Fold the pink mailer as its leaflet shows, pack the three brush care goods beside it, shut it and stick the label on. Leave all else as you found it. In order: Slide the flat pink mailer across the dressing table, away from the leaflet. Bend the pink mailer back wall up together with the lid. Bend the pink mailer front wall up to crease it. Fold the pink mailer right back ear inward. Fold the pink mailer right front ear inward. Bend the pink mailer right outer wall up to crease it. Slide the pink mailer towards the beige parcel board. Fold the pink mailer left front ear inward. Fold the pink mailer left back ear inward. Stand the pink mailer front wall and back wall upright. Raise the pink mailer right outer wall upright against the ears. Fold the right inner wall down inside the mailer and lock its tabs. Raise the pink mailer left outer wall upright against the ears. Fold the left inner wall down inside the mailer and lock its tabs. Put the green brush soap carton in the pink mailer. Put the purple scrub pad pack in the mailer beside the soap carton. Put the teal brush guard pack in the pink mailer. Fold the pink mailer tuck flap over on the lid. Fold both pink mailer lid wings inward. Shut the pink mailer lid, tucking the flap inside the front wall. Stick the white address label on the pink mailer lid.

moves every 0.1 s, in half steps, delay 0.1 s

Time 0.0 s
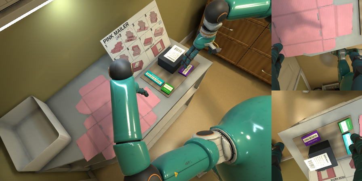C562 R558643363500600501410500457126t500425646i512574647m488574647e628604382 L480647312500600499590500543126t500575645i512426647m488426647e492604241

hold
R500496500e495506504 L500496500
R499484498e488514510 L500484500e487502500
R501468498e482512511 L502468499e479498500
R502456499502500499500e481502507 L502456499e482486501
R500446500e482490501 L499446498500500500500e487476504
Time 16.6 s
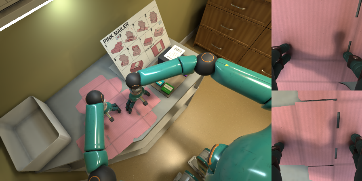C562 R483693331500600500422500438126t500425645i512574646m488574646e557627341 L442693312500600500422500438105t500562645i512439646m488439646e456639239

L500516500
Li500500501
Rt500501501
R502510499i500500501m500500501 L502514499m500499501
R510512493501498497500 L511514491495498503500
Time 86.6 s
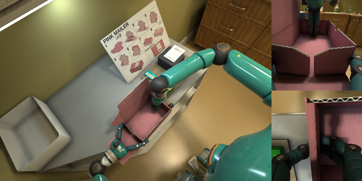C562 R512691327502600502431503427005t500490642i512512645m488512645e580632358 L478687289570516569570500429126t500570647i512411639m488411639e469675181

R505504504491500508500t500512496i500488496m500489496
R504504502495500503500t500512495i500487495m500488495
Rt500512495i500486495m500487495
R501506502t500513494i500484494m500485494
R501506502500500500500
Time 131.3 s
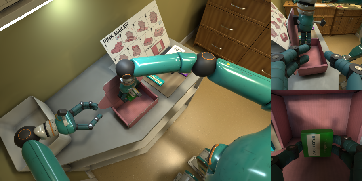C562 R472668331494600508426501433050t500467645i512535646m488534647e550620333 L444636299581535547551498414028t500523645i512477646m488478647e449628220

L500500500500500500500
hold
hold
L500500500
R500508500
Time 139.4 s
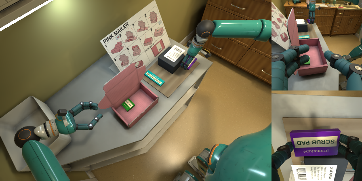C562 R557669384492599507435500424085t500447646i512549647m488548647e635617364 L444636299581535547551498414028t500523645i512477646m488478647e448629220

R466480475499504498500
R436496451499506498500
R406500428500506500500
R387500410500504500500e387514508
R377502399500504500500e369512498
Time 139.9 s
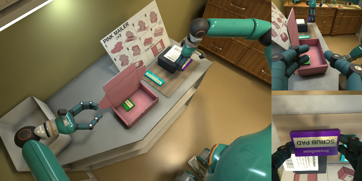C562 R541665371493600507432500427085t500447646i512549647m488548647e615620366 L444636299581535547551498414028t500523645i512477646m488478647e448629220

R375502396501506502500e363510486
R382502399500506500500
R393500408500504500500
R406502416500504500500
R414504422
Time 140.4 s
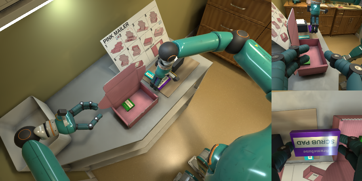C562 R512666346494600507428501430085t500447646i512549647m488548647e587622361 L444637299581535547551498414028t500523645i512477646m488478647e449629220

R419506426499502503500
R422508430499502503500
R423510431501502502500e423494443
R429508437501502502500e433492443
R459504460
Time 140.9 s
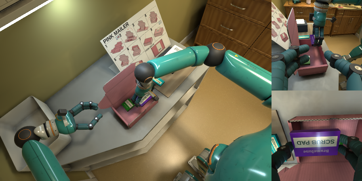C562 R487668324494599508427501432085t500447646i512549647m488548647e559622344 L444637299581535547551498414028t500523645i512477646m488478647e448629220

hold
R501500502
hold
hold
hold
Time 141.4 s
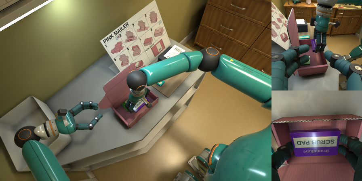C562 R484668321493599508426500432085t500447646i512549647m488548647e558622342 L444636299581535547551498414028t500523645i512477646m488478647e448629220

R499528498
R499558498
R500566500
R500558500
R502554499
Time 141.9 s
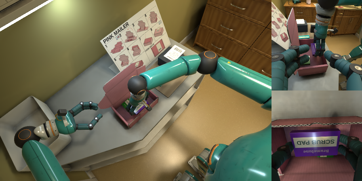C562 R484679321493599508426500432085t500447646i512549647m488548647e558629342 L444637299581535547551498414028t500523645i512477646m488478647e448629220

R502550499
R500542500
R500534500
R500526500
R500518500
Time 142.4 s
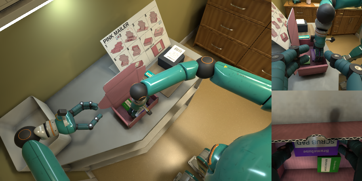C562 R484691321493599508426500432085t500447646i512549647m488548647e559635342 L444636299581535547551498414028t500523645i512477646m488478647e448629220

R500510500
hold
hold
R500504500t500512500i500490500m500490500
R500498500t500504500i500497500m500497500
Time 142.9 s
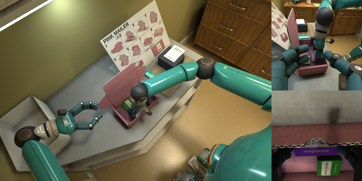C562 R484692321492599507426499432085t500447646i512548646m488548647e559635342 L444636299581535547551498414028t500523645i512477646m488478647e448629220

R500480500t500499500i500501500m500501500
R500458500t500498500i500502500m500502500e497470502
R500438500t500497500i500503500m500504500e495460503
R500428500t500496500i500504500m500504500e497458502
R500418500t500496500i500507500m500506500
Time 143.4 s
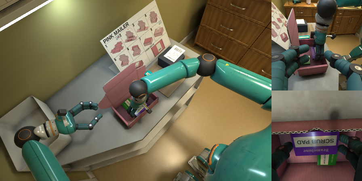C562 R484682321493599508426500432091t500443646i512551646m488551647e558630342 L444636299581535547551498414028t500523645i512477646m488478647e448629220

R500416500t500498500m500505500
R500446500
Rt500501500i500501500
hold
hold
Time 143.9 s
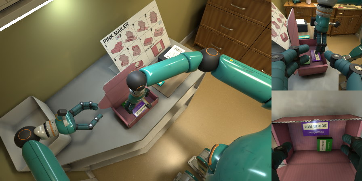C562 R484668321493599508426500432098t500442646i512557646m488557647e557622342 L444637299581535547551498414028t500523645i512477646m488478647e449629220

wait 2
R551490548499500498500t500509500i500491500m500492500
R601480594t500513500i500488500m500489500
R618482609496500498500i500488500m500489500e619496584
R608488596496498498500t500507500i500488500m500489500e611494565
R587494586497496495500i500495500m500490500e593496546
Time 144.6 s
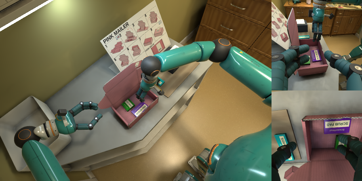C562 R500665336494600507426500432078t500452646i512547646m488548647e574622355 L444636300581535547551498414028t500523645i512477646m488478647e448629220

R562500586496496493500t500503500i500495500m500495500
R522506601493496493500t500506500i500495500m500495500
R483514615492494491500t500498500i500497500m500498500
R474514594494496492500t500508499i500490499m500489499
R485508546t500501500i500499500m500499500
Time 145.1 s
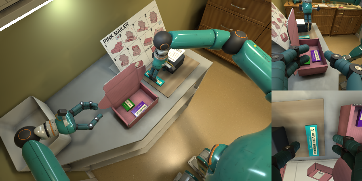C562 R512666363499600501429500429064t500458646i512538646m488538647e586622361 L444636299581535547551498414028t500523645i512477646m488478647e448629220

Rt500512499i500493500m500493499
Rt500502500i500503500m500504500
Ri500502500m500503500
R502522499
R505560497t500498500
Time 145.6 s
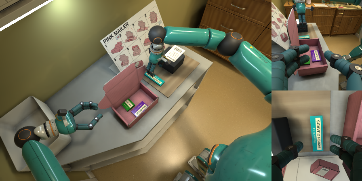C562 R510667368501600500430500429055t500464645i512535646m488535646e583621360 L444636299581535547551498414028t500523645i512477646m488478647e448629220

R507582496500498500500
R504578495e510534501
R502564499
R500550500
R502540499
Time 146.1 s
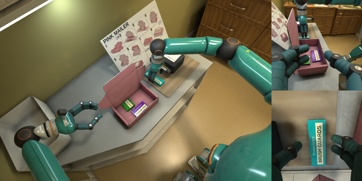C562 R511685368501600500430501428058t500462645i512536646m488537647e585630360 L444636299581535547551498414028t500523645i512477646m488478647e448629220

R500530500
R500520500
hold
hold
hold
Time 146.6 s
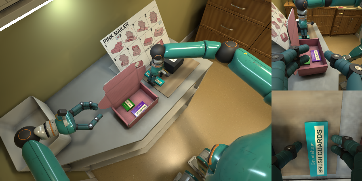C562 R511691368500600500431500428057t500462645i512536646m488536646e586633360 L444636299581535547551498414028t500523645i512477646m488478647e448629220

Rt500508500i500492500m500492500
Rt500512500i500488500m500488500
Rt500512500
Rt500504500i500497500m500497500
Rt500510498i500493499m500493499
Rt500519493i500486496m500486496
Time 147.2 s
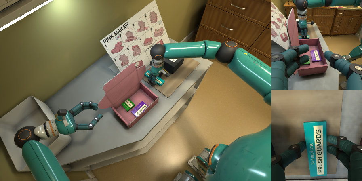C562 R511691368500600500430500428039t500471645i512527646m488527646e586633360 L444636299581535547551498414028t500523645i512477646m488478647e448629220

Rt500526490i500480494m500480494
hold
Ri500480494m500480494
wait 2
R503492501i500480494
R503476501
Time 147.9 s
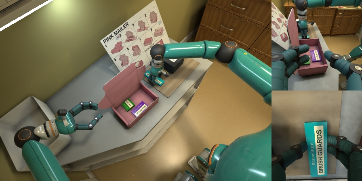C562 R511691367500600500431500428034t500475644i512526646m488526646e586633360 L444636299581535547551498414028t500523645i512477646m488478647e448629220

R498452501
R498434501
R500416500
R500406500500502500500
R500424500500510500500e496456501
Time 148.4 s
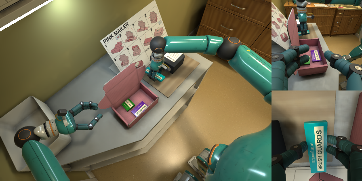C562 R511677368500600500430500428033t500475644i512525646m488526646e585627360 L444636299581535547551498414028t500523645i512477646m488478647e448629220

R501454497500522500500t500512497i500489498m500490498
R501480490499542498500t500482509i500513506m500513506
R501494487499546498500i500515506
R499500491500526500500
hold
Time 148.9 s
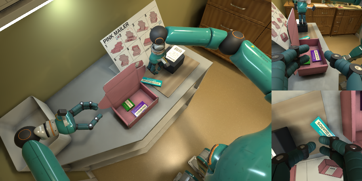C562 R511665366501600500414500449014t500485644i512516645m488516645e585621360 L444636299581535547551498414028t500523645i512477646m488478647e448629220

hold
R492504496500474500500t500498500i500502500m500502500
R483508492500448500500t500490500i500510500m500510500
R482514491500438500500t500486500i500514500m500514500
R486518493500436500500
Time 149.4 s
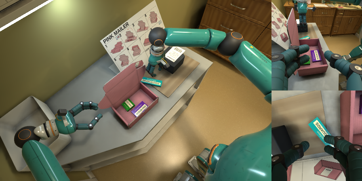C562 R509666365500600500423500436032t500475646i512523646m488524647e583621360 L444636299581535547551498414028t500523645i512477646m488478647e448629220

R489524495500436500500
R493532497498442501500
R497548499498460501500
R500560500501480502500i500501500
R502560499e506524501
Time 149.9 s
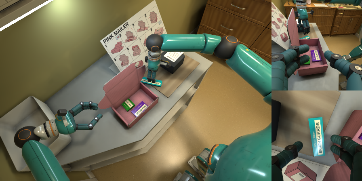C562 R507674363500600500466500406055t500463646i512535646m488535647e581626359 L444636299581535547551498414028t500523645i512477646m488478647e448629220

R500554500e503520501
R500544500
R500538500
R500526500
R500524500
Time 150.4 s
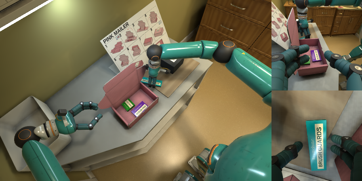C562 R507688363500600500469500405055t500463646i512536646m488536647e582632359 L444636299581535547551498414028t500523645i512477646m488478647e448629220

R500512500
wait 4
R501502502
hold
hold
Rt500499500
hold
hold
Rt500508500i500492500m500492500
Rt500512500i500488500m500488500
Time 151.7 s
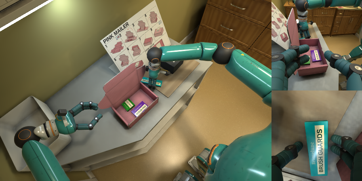C562 R507691364500600501468500405055t500464645i512536646m488536647e582633358 L444636299581535547551498414028t500523645i512477646m488478647e448629220

Rt500512500i500496500m500488500
Rt500503499m500499499
R501504502t500509496i500489497m500494497
Rt500518493i500481495m500487495
Rt500520492i500479494m500484495
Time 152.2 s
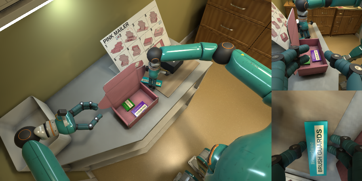C562 R507691363500600500468500405041t500473645i512534647m488527646e582633358 L444636299581535547551498414028t500523645i512477646m488478647e448629220

Rt500521492i500477494m500480494
Rt500518493i500477494m500477493
Rt500518494
Rm500476493
R504494507i500478494
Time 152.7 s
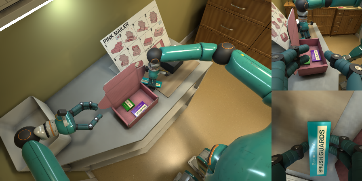C562 R506691363499600500468499405034t500478643i512530646m488528646e582634358 L444636299581535547551498414028t500523645i512477646m488478647e448629220

R506480508
R509462506
R517452496t500518493i500484496m500480494
R528444488500510500500t500514495i500490497m500485496
R542436487499530498500
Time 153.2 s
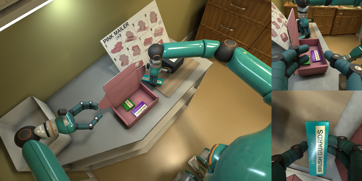C562 R509685363500600500468500405034t500476644i512527646m488526646e584630360 L444636299581535547551498414028t500523645i512477646m488478647e448629220

R542438487499546498500t500515495i500489498
R531448489500556500500t500518494i500487497m500483495e526472509
R515460490500560500500t500521492i500485496m500481494e512476504
R505468489499564498500t500522491i500484495m500480493
R499478491499566498500t500523491i500482495m500478493
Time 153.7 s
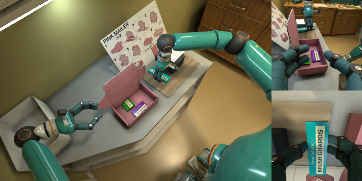C562 R517669360499600500427500431034t500476644i512527646m488526646e592623363 L444636299581535547551498414028t500523645i512477646m488478647e448629220

R492482491499566498500
R489488491500568500500
R484494487500568500500
R480498484500566500500
R475500481500566500500e476496492
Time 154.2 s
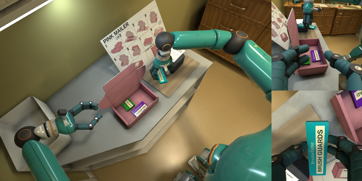C562 R515666357500600500402500482034t500476644i512527646m488526646e589623362 L444636299581535547551498414028t500523645i512477646m488478647e448629220

R470500477502568499500
R465500473502568499500
R459498467500560500500
R457502464500548500500
R449502460500536500500
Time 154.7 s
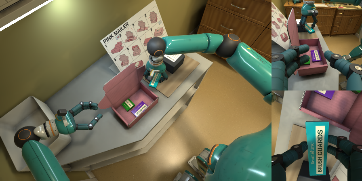C562 R506665350500600500409500542034t500476644i512527646m488526646e579622358 L444636299581535547551498414028t500523645i512477646m488478647e448629220

R441504451501528502500t500521492i500485496m500480494
R432506442501524502500t500518494i500487497m500482495
R422506434500522500500t500516495i500489498m500484496e425492442
R415506427500522500500e418488427
R409508421501522502500t500517494i500487497m500483495e415488412
